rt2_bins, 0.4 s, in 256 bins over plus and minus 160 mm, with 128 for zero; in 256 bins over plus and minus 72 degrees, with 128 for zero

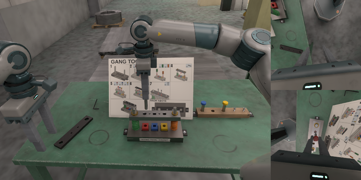R 623 25 1073, 0 0 -100, 94 -34 0, 23. L 486 379 1088, 0 0 -100, -94 34 0, 57. Base. Camera 45 193 1485, 82 -18 -54, -26 -96 -7

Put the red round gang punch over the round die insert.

0 128 131 119 128 128 128 255 128 128 128 128 128 128 141 128 128 128
